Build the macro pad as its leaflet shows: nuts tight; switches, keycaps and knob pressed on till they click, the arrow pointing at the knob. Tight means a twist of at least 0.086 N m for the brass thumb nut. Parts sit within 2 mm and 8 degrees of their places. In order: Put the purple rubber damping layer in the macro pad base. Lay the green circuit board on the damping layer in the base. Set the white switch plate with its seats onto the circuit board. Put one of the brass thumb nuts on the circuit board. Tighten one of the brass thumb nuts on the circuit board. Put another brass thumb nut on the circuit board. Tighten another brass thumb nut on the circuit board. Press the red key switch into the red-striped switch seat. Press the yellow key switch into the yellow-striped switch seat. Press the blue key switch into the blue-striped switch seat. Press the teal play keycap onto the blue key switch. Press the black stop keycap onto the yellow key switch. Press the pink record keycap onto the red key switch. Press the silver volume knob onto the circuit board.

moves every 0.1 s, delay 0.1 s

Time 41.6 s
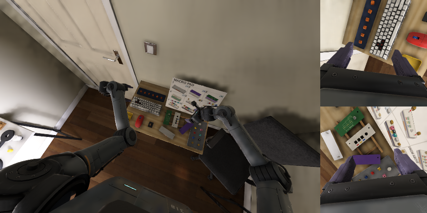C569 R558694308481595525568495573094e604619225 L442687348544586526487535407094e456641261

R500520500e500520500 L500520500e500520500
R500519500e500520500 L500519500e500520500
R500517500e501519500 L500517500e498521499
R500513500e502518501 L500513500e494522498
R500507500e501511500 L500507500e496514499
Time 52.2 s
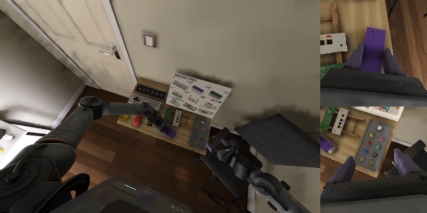C569 R587683258490581558598500517094e626586161 L517717279553577463442500418049e419621295

L500505500
L500506500
L500505500
L500505500
L500505500
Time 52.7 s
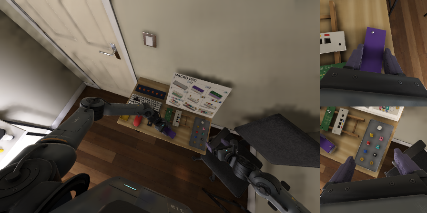C569 R587683258490581558598500517094e626586161 L517719279553576463442500418049e420622294

L500505500
L500505500
hold
hold
hold
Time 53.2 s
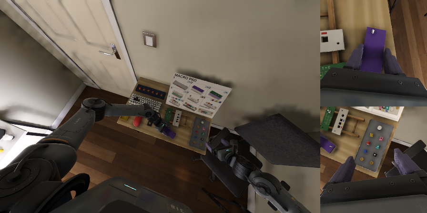C569 R587683258490581558598500517094e626586161 L517721279553576463442500418049e421623294

L500500500500500500511
hold
hold
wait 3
L500492501500498500500
L500477501500494500500
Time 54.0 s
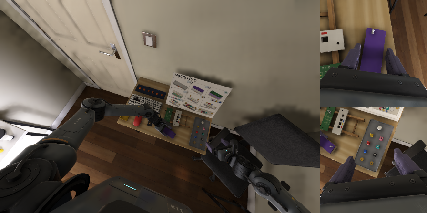C569 R587683258490581558598500517094e626586161 L517721279553577463442500418060e421623294

L499472505501485500506
L499478512501474500500
L499486517500467500500
L500491519500465500500
L500495520500464500500
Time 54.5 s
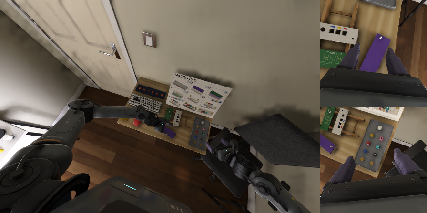C569 R587683258490581558598500517094e626586161 L517710284562577485476500403066e407622291

L500498519500464500500
L499500519500465500500
L500500519500465500500
L501500519501464500500
L501500518501464500500
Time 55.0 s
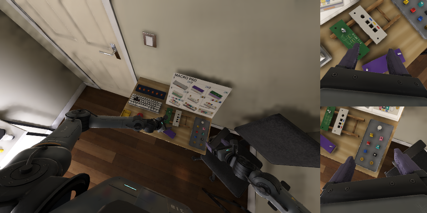C569 R587683258490581558598500517094e626586161 L517709295558577526542500409066e402630281

L500501520500464500500
L500501522500465500500
L500503521500468501500
L500507519501475501500
L501508514501484500500
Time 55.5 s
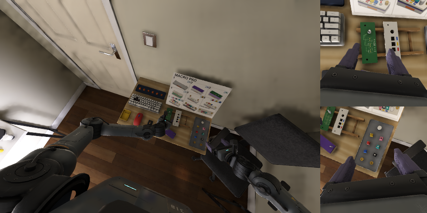C569 R587683258490581558598500517094e626586161 L517709306529578556589499455066e415639274

L501504507501492500500
hold
L500501500
hold
hold
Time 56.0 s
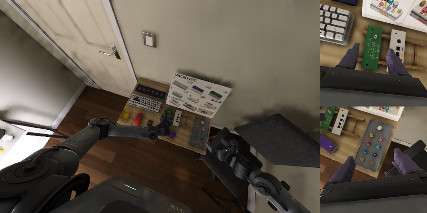C569 R587683258490581558598500517094e626586161 L517711310519577560595500469066e422640274

hold
hold
L502507508
L504514515499500499500
L505517517
L504517515499500499500e509505492
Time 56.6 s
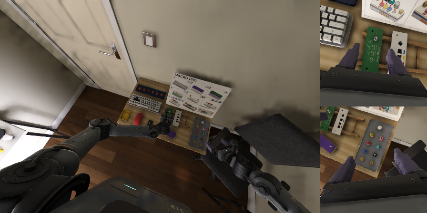C569 R587683258490581558598500517094e626586161 L518715313520577560595499469066e423641273

L502515510500500499500e507505493
L501513503e505503496
L500509500
L500505500
hold
